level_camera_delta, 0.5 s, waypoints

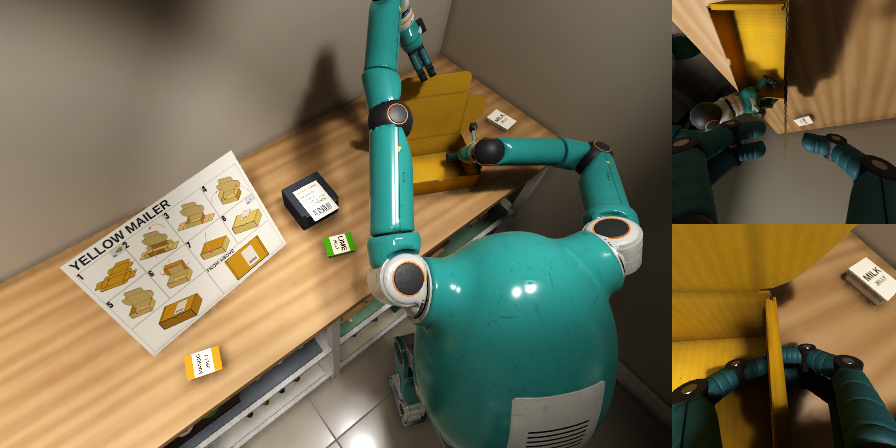R 399 955 856, 6 76 65, 98 -17 10, 4, tips 0 -22 130, 12 -1 130, -12 -2 129. L 229 680 893, 51 86 -3, -13 11 99, 34, tips 0 26 129, 12 -25 130, -12 -25 130. Base. Camera 976, 0 85 53, 100 0 0

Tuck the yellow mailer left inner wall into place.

R501523500499500498496t500519489i500487491m500488492 L500501499t500500500i500500500m500499500 B500500500
